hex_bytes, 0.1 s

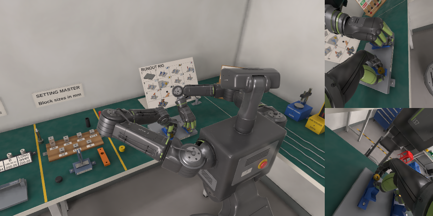R 170 833 1010, 1 100 0, 53 0 -85, 20, tips 15 31 124, 24 67 126, 6 65 125, -10 40 66, -22 39 59. L 68 835 952, 0 100 0, -45 0 -89, 22, tips 15 -28 124, 23 -65 125, 6 -65 125, -10 -40 66, -21 -39 60. Base. Camera 882, 1 57 82, 100 -2 0

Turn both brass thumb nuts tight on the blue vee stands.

800800800800800800D6E800800800800800800800800800800800800800800800800800800800800800D218018147F58007DD7F38007DC7F3800800800800800800800800800
